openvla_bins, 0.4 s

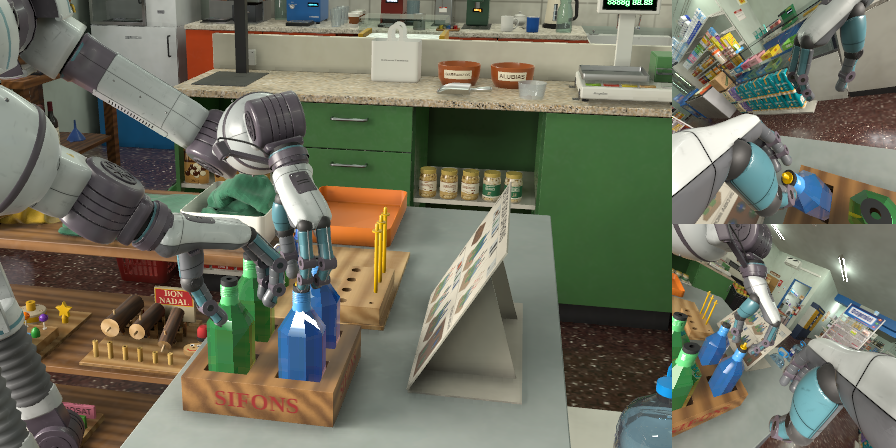R -131 108 1216, 29 86 42, 87 -42 25, 49, tips 22 23 153, 30 93 154, 6 93 154. L -55 78 1386, -1 94 33, -55 -29 79, 31, tips 21 -32 153, 34 -83 155, 9 -84 155. Camera 743, 1 -95 -32

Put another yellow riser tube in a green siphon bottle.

128 128 128 128 128 128 106 128 128 128 128 128 128 128 128 128 132 97 128 128 128 128 66 128 128 128 128 128 128 128 128 128
